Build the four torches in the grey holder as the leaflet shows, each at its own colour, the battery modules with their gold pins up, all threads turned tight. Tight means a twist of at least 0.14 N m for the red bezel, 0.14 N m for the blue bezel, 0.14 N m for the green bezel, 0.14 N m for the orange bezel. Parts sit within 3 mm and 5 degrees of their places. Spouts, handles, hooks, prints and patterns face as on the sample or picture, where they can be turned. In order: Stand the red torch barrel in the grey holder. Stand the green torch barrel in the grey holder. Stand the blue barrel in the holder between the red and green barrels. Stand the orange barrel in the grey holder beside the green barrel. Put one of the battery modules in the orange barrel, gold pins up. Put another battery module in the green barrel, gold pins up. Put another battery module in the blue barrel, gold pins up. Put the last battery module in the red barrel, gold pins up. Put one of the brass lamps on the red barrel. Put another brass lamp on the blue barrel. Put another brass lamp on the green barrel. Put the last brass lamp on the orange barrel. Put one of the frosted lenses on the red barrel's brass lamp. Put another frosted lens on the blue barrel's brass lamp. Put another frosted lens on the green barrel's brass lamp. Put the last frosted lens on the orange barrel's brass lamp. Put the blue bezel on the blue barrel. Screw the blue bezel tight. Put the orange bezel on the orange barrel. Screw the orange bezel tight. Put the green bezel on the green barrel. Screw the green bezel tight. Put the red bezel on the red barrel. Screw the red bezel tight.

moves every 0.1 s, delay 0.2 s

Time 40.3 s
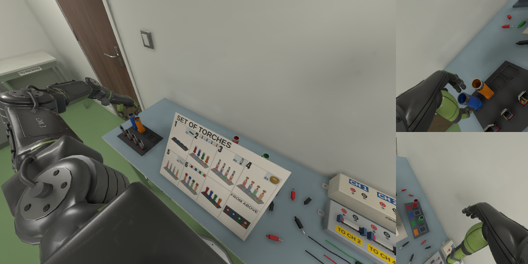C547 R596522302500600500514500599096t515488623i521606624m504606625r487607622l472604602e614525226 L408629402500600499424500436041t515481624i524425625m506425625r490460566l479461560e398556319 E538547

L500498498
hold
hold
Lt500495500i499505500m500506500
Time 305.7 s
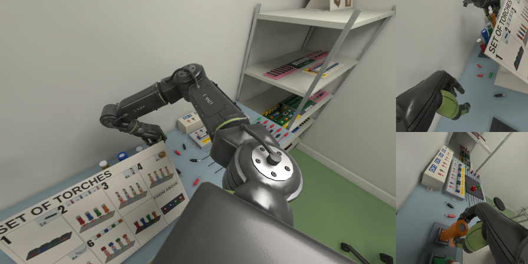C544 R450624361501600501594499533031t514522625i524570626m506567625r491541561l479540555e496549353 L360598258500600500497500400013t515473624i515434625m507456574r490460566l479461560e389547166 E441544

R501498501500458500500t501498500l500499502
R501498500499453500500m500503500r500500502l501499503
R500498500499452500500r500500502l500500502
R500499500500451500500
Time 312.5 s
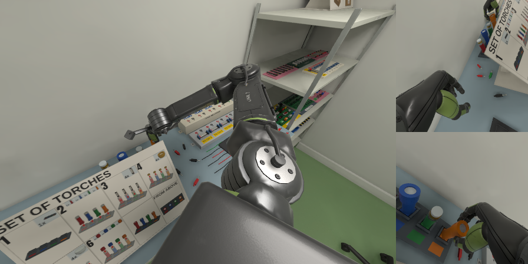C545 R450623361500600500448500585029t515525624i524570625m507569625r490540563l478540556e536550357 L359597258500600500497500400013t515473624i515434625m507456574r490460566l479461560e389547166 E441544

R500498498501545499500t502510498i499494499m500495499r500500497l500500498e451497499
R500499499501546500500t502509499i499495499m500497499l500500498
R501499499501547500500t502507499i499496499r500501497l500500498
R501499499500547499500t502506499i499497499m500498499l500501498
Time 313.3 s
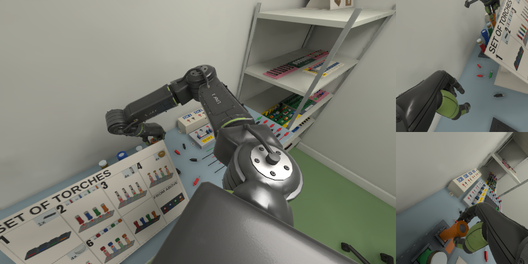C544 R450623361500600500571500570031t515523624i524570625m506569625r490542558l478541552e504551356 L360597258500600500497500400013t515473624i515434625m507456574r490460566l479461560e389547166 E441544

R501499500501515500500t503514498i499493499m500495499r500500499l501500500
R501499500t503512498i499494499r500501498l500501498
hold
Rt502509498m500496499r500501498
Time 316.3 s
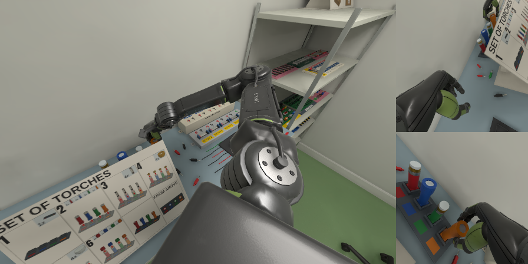C545 R450623362500600500418500558033t515522625i524571626m507571625r490540566l478540559e544551356 L359597258500600500497500400013t515473624i515434625m507456574r490460566l479461560e389547166 E441544

R500499499501513500500i499494498m500496499l501500497
R501499499501525500500t501510498i499493498r500500497
R500499498500535500500t501512497i499491498m499493498r500500497l500500498
R500499498500542499500t502511498m499494499r500500497l500500498
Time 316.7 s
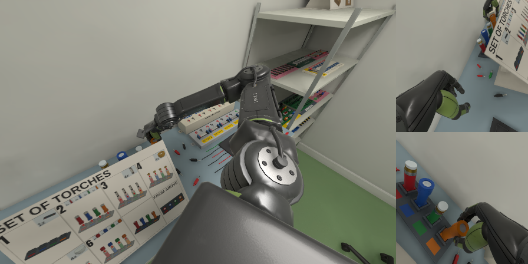C545 R450623362500600500424500565031t515524624i524570626m507570625r490540563l479540557e542551356 L359597258500600500497500400013t515473624i515434625m507456574r490460566l479461560e389547166 E441544

R500499498501546499500t502512497r500500497l500500498e451495504
R500499499501547499500t502513497m500494498r500500497l500501498
R500499499501546500500m500495498l500501498
R501499499501546500500t502511498i499493499r499501498l500501498
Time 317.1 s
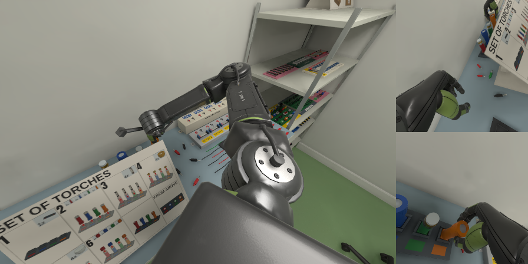C545 R450623361500600500475500597030t514524624i524570625m506569625r491540560l479540554e526549358 L359597258500600500497500400013t515473624i515434625m507456574r490460566l479461560e389547166 E441544

R501499499501546499500t502510498m500496499l500501498e459501494
R500499499500546499500i499494499r500501499
R500499500500546500500t502507499i499495499m500498499r500502499e468499492
R501500500501545500500t502505499i499496499m500498499r500502500l500500501e473496492
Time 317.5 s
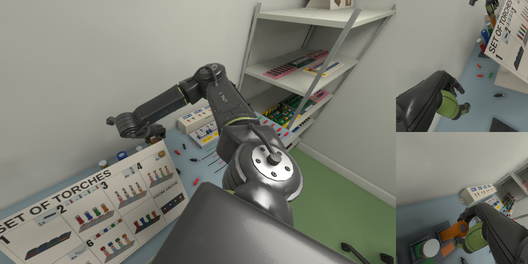C544 R450623361500600500543500590030t514524624i524569626m506569625r490541557l478541552e509550357 L360597258500600500497500400013t515473624i515434625m507456574r490460566l479461560e389547166 E441544

R501499499501537500500r500501501e476495492
R500499499500527500500t502504499i499497499m500499500r500500502l501499502
R501499499500515500500t502506499i499496499m500498500
Rt502508499i499495499m500497499
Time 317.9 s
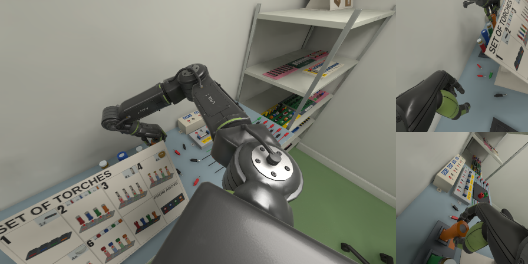C544 R450623361500600500589500546031t515523624i524570626m506569625r490542557l478541552e497549354 L360597258500600500497500400013t515473624i515434625m507456574r490460566l479461560e390547166 E441544

Rt501510499i500494499m500496499r500500499l500501499
Rr500501498
Rt501507499i499496499m500498499
Rt500502500i499499500m500499500r500500501l500499500
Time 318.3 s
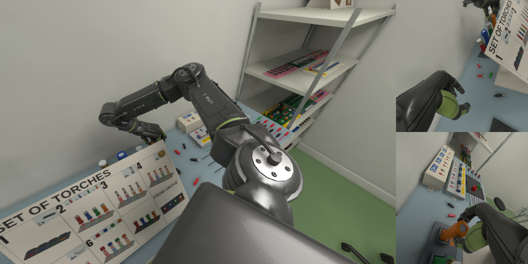C545 R450623361500600500594500533030t515524625i524570626m506569625r490542558l479541552e496549353 L360596258500600500497500400013t515473624i515434625m507456574r490460566l479461560e390547166 E441544

R501499500500499500500t500498500i499501500m500501500l500499501
R501499500500493500500t500496500i500503500m500503500
R501499500500486500500t500495500i500505500m500505500
R501499500500474500500
R502499500500462500500m500503500r500500502l500500502
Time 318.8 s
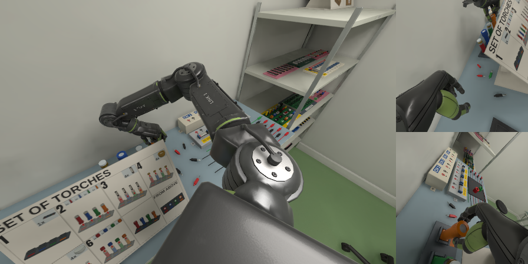C545 R450623361500600500591500541036t515521625i524572626m506571625r490542558l478541553e496548353 L360596258500600500497500400013t515473624i515434625m507456574r490460566l479461560e390547166 E441544

R502498500500457500500r499500503
R502498500499457500500r500498505l501498503
R501499500499457501500r500498504l501498503e526493505
R501499499500457501500r500498503l501499504
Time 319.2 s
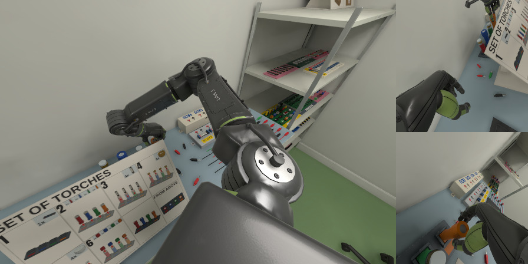C544 R450622361500600500555500584042t515518625i524576626m506575625r490542561l478540555e503546355 L360596258500600500497500400013t515473624i515434625m507456574r490460566l479461560e390547166 E441544

R500499499500456500500r500500502e540504506
R501500500499458500500r500500502
R502499500499465500500
R501498500500474501500
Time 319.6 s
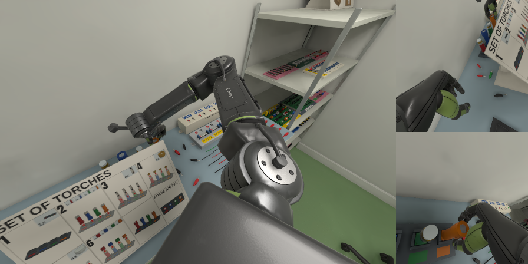C544 R450623361500600500491500600042t515518625i524576626m506575625r490540565l479539559e518545358 L360597258500600500497500400013t515473624i515434625m507456574r490460566l479461560e389547166 E441544

R500499499500486501500
R500499499500495500500
hold
hold
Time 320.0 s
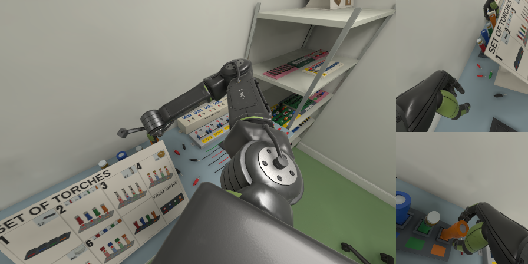C545 R449623361500600500460500592043t515518625i524576626m506575625r490540566l479539559e529547358 L359597258500600500497500400013t515473624i515434625m507456574r490460566l479461560e389547166 E441544

Rt500506500i500493500m500495500
R502498498
Rt500506499m500495500
R502499499i500497499m500499500
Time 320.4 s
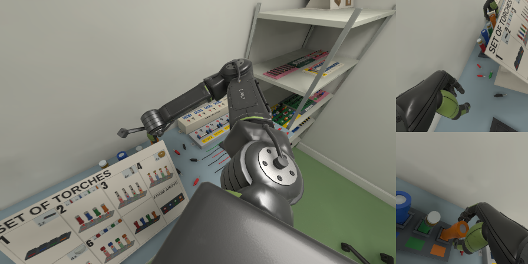C545 R450623361500600500460500591036t515521625i524572626m506573625r490540566l479539559e530547358 L359597258500600500497500400013t515473624i515434625m507456574r490460566l479461560e389547166 E441544

R501499499500501500500t501508498i499495498m500498499r500500498l500501498
R501499499500503500500t501510498i499494498m500497498r500500497l500500497
R500499499500513500500t501511498i499493499m500496499r500500497l501500497
R500499499501526500500t501513498i499492499m500496499r500500497l501500498
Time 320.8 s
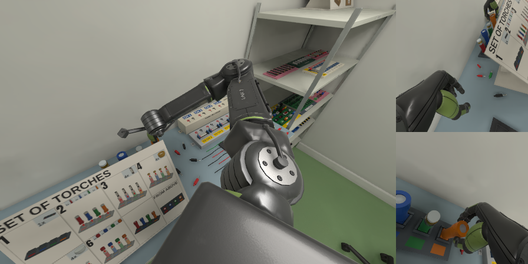C545 R450623361500600500461500592031t515524624i524570625m506570625r490540565l479539558e530547358 L359597258500600500497500400013t515473624i515434625m507456574r490460566l479461560e389547166 E441544

R500499499501537500500t502513497i499492498m500495499r500500497l501501498
R500499499501545500500t502511497m500496498r500500497l500500498
R500499499501548500500i499494499m500496499r500500497l500500498e456501495
R501499499500548500500t503510498i499493499l500500498
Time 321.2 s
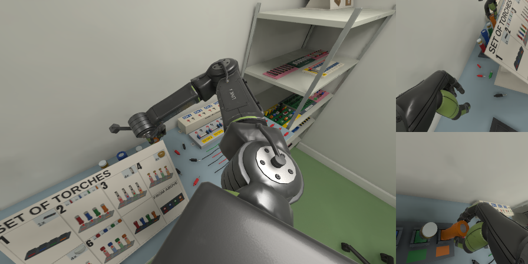C544 R450623361500600500504500600030t514525624i524570625m506569625r490540561l479540555e520547358 L359597258500600500497500400013t515473624i515434625m507456574r490460566l479461560e389547166 E441544

R501498499500549500500t503512498r500501497l500501498
R500499499501549499500t503511498
R500500499501548499500e471501491
R500499499500546500500t502509498i499494498m500497499r499501499l500501499
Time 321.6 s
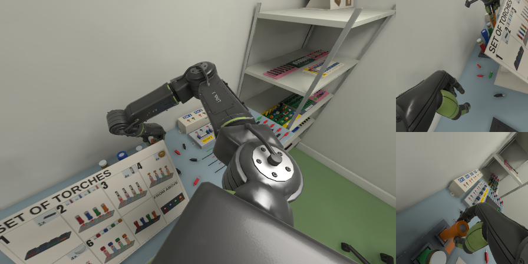C544 R450623361500600500571500571030t515524624i524570626m506570625r490540558l479540552e504549356 L360597258500600500497500400013t515473624i515434625m507456574r490460566l479461560e390547166 E441544

R500499500500539500500t501508498m500498499e485501494
R501500500500529500500t501507499r500501499l500501499e488498495
R501499499501515500500t502509499m500497499r500502499
Rt503512497i499492498m500495498
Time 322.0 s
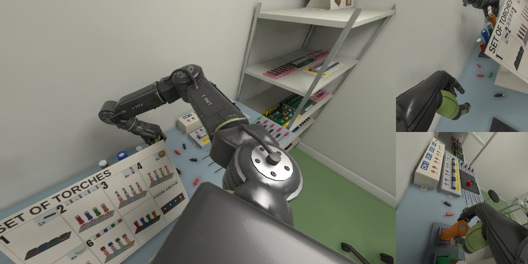C545 R449623361500600500599500515030t515524624i524570625m506570625r490541557l478541551e495550353 L360597258500600500497500400013t515473624i515434625m507456574r490460566l479461560e390547166 E441544

R501499499500500500500t503514497
Ri499491498m500494498
R501499500t501510498i499493499m500496499
Rt500503500i500498500m500499500
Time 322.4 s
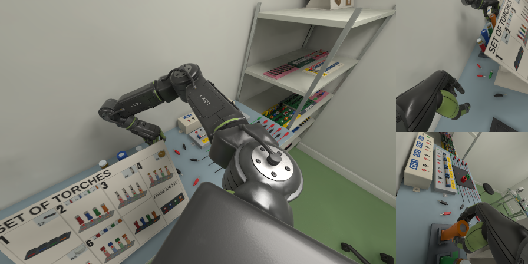C545 R449623361500600500600500507030t515524624i524570625m506569624r490543556l478542551e493549352 L360597258500600500497500400013t515473624i515434625m507456574r490460566l479461560e390547166 E441544

R501499500500499500500t500499500i500501500m500501500
R501499499500493500500t500497500i500503500m500503500
R501499499500485500500t500496500i500504500m500504500
R502499500500472500500
R503499500500460500500t500497500m500502500r500499502l500499501
R502498500499454501500i499501500m500502500r500498506l501498505e515486504
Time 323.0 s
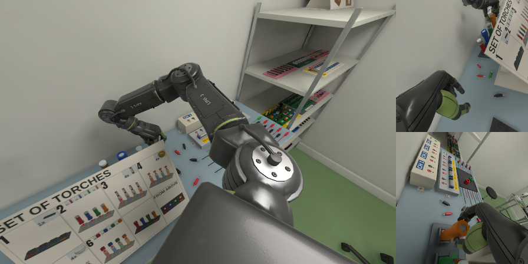C545 R449623361500600500598500518036t515521624i524573626m507572625r490543556l478542551e494548352 L360597258500600500497500400013t515473624i515434625m507456574r490460566l479461560e390547166 E441544

R502498500499453500500r500499504l500499504
R502498500500453500500r500497504l500499503
R501499500500454500500r500498504l500500502
R501499500499453500500e537505508
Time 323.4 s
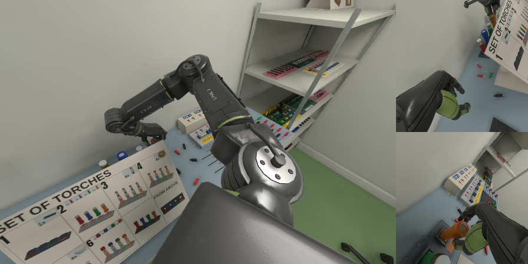C544 R450623361500600500566500575041t515519624i524575626m507575625r490541560l478540555e501543354 L360597258500600500497500400013t515473624i515434625m507456574r490460566l479461560e390547166 E441544

R501499499499454500500l500500502e547515509
R501499500499454501500r500501502
R501499500500455501500l500500502
R501499500500462501500e541510499
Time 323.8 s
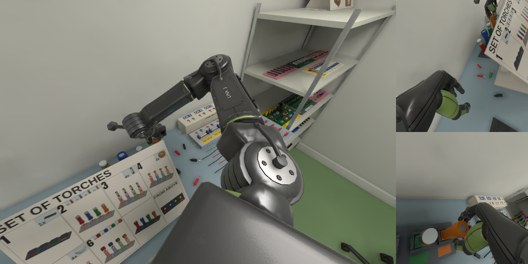C544 R450623361501600500501500600041t515519624i523575626m507575625r490539564l478540557e517546358 L360597258500600500497500400013t515473624i515434625m507456574r490460566l479461560e389547166 E441544

R501499500500472501500l501500501
R500499501500486501500
R500499500500496500500l501499501
hold
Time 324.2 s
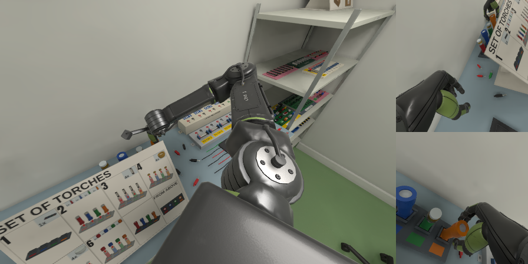C545 R450624361500600500446500584042t515519624i523575626m507575625r490540566l478540559e534550357 L359597258500600500497500400013t515473624i515434625m507456574r490460566l479461560e389547166 E441544

R501499499500500500500
hold
Rt500505500i500494499m500496500
hold
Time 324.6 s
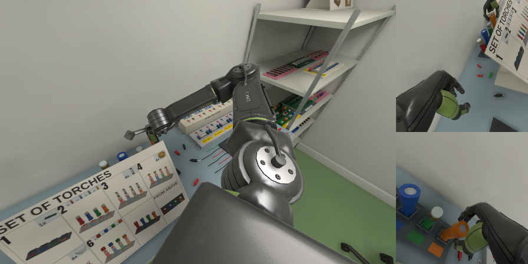C545 R450624362500600500443500582042t515519624i523575626m507575625r490540566l479539560e536550357 L359598258500600500497500400013t515473624i515434625m507456574r490460566l479461560e389547166 E441544

R502499499i500495500m500496500
Rt501500500i500501500m500501500
Rt501513497i499494499m500495499r500500499l500500499
Rt502520495i499490498m499492498r500500497l500500497
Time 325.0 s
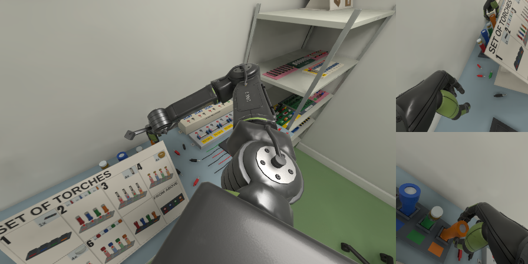C545 R450624362500600500443500582034t515522624i524571625m507571625r490540566l479539560e536550357 L359598258500600500497500400013t515473624i515434625m507456574r490460566l479461560e389547166 E441544

R501499499500503500500t501514497i499492499m499494499l501500497
R501499499500513500500t501514496i499491498m500495498r500500497
R500499499500525500500t501515496m500494498r500500497l501501497
R500499499500536500500t502517496i499489498m500492498
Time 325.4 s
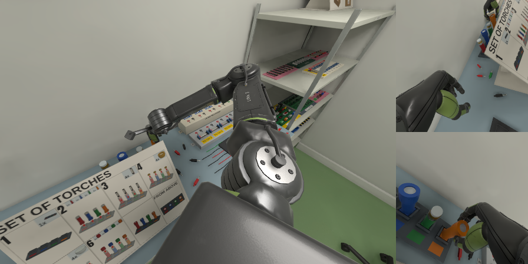C545 R450624362500600500445500583030t515525624i524571625m506570625r490540563l479539557e536550357 L359598258500600500497500400013t515473624i515434625m507456574r490460566l479461560e389547166 E441544

R500499498501543499500t502515497i499490498m500493498r500500497l500500498
R500499498501545499500t503516496r500500497l500500498
R500499499501546500500l500500498
R500499500501546500500t503516496r500501498l500501498e460502494
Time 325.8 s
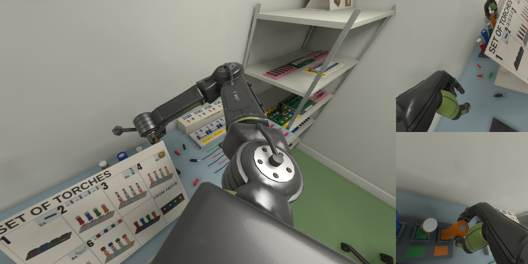C544 R450624361500600500492500600029t514525624i524570625m506569625r490540560l479540554e521550358 L359598258500600500497500400013t515473624i515434625m507456574r490460566l479461560e389547166 E441544

R500499500500546500500t503513497i499492498m500495499
R501499499500546500500t503512498l500501499e468499492
R501500499501544499500t503511498i499493499m500496499r499501499l500501499e470494491
R500500500501537499500t502509498i499494499m500497499e476496492
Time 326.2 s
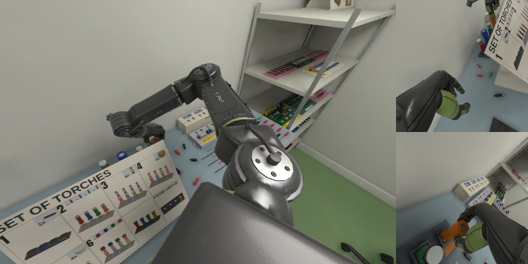C544 R450623361500600500558500581030t514525624i524570625m506569625r491541557l479540552e506550356 L360597258500600500497500400013t515473624i515434625m507456574r490460566l479461560e390547166 E441544

R500500499500527500500t502507499i499496499m500498499r499502499
R501499499500515501500
Ri499495499
R501500500500500500500t502506499m500498500r500500501l500500501
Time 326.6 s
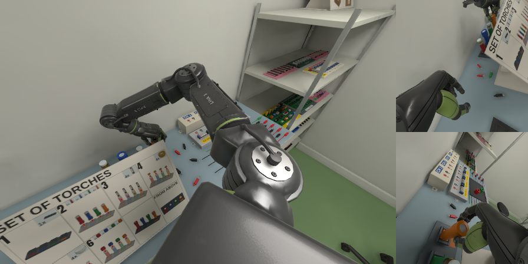C544 R450623361500600500593500537030t515524624i524570626m506570625r490542556l478541551e496549354 L360597258500600500497500400013t515473624i515434625m507456574r490460566l479461560e390547166 E441544

Rt502507499
Rt502505499i499497499
Rt500502500i500499500m500499500r500500499
R501499500500498500500t500499500i500501500m500501500l500500499
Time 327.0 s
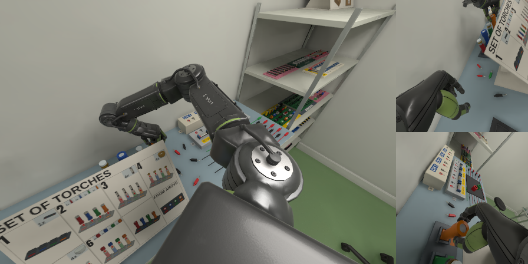C544 R449623361500600500594500533031t515524624i524570625m506570625r490542557l478542552e496549353 L360597258500600500497500400013t515473624i515434625m507456574r490460566l479461560e389547166 E441544

R501499500500493500500t500497500i500503500m500503500
R502499500500485500500t500495500i500505500m500505500
R502499500500470500500
R502498500500458500500r500499502l500500502
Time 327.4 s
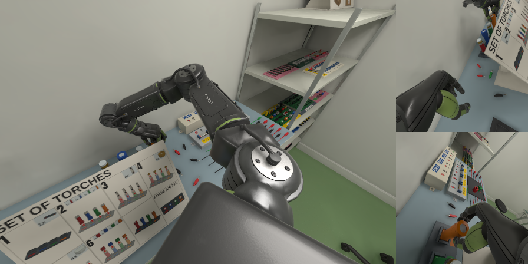C545 R449624361500600500592500538034t515522624i524572626m506571625r490542556l478542551e496549354 L360597258500600500497500400013t515473624i515434625m507456574r490460566l479461560e390547166 E441544

R502498499499453500500r500498506l501498505e524489506
R501498500499452501500r500500505l501499503
R501499500500452501500r500500503l501499505
R501499499500452500500r500500502l501499504
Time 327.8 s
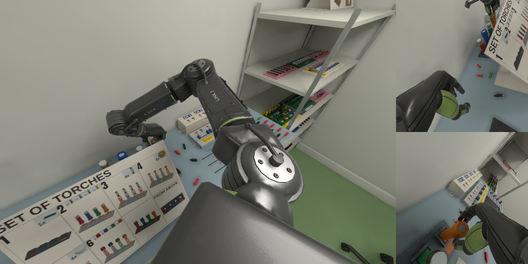C544 R450623361500600500557500582042t515518624i524576626m506575625r490541559l478541553e504546356 L360597258500600500497500400013t515473624i515434625m507456574r490460566l479461560e390547166 E441544

R501499499499452500500r500500502e547507505
R501499500499452500500r500500502
R501500501500452501500r500500502l500500501e550514498
R501499500500453501500r500500502
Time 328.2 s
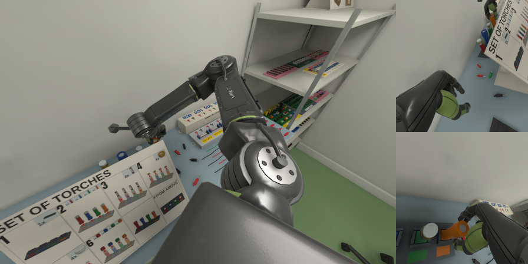C544 R450623361500600500487500599042t515518624i524576626m506575625r490541563l479539558e521546358 L360597258500600500497500400013t515473624i515434625m507456574r490460566l479461560e389547166 E441544

R501498500500461501500
R500498501499471501500r500499501
R500499501499485500500
R500499500500495500500
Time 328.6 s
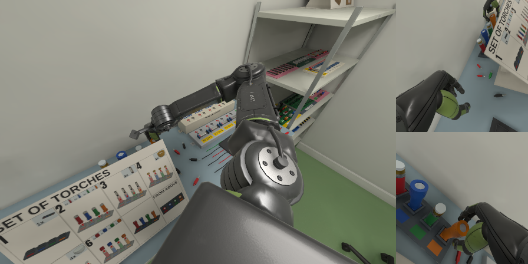C545 R450622361500600501427499569042t515518624i524576626m506575625r490541565l479539559e540550356 L359596258500600500497500400013t515473624i515434625m507456574r490460566l479461560e389547166 E441544

hold
hold
hold
hold
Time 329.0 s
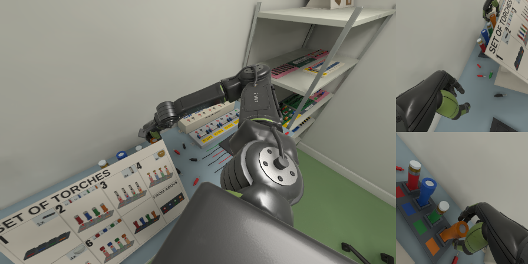C545 R450622362500600500418500557042t515518624i524576626m506575625r490540566l479539559e543550356 L359596258500600500497500400013t515473624i515434625m507456574r490460566l479461560e389547166 E441544

hold
R501499498
hold
R501499499
hold
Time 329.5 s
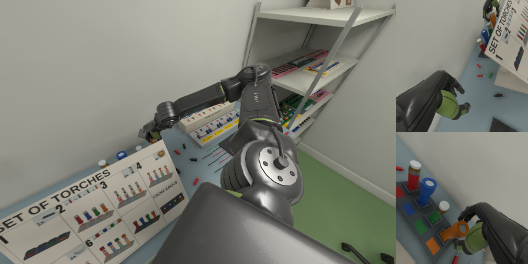C545 R450622362500600500418500558042t515518624i524576626m506575625r490540566l479539559e543550356 L359596258500600500497500400013t515473624i515434625m507456574r490460566l479461560e389547166 E441544

hold
Rt500505500i499494500m500495500
hold
Rt500505500i500495500m500495500
Rt500503499m500499499
R501499498500501500500t501512497i499494498m500496498r500501498l500500498
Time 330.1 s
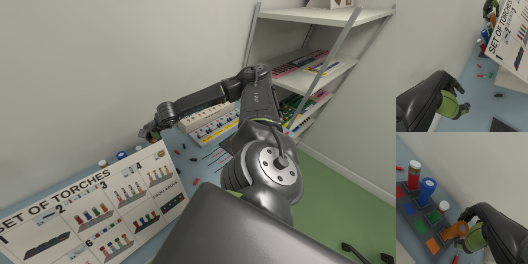C545 R450622362500600500418500558033t515522625i524571626m506570625r490540566l479539559e543550356 L359596258500600500497500400013t515473624i515434625m507456574r490460566l479461560e389547166 E441544

R501499498500503500500t502520495i499490497m500492497r500500497l501500497
R501499499500513500500t502519495i499490497m500491497r500500497
R501498499500524500500t502520494i499488497m499490497r500500497l501501497
R501498498501535500500t502512497i498491498m499494498r500500497
R500499498501543499500t502511498i498492499m500495499r500500497l500500498
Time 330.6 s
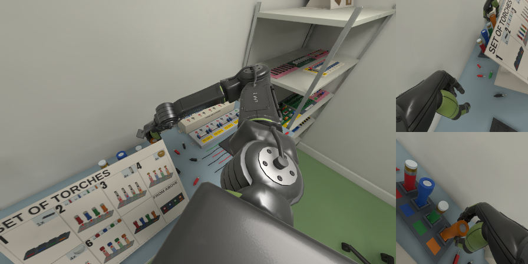C545 R450623362500600500424500565029t514525624i524570625m507569624r490540563l479539557e542550356 L359596258500600500497500400013t515473624i515434625m507456574r490460566l479461560e389547166 E441544

R500499498501546499500r500500497l500500498e450492504
R500499498501547500500t503513497i499491498l500500498
R500499499501547500500r500501498l500501498
R500499499500547499500t503512497i499492498r500501498
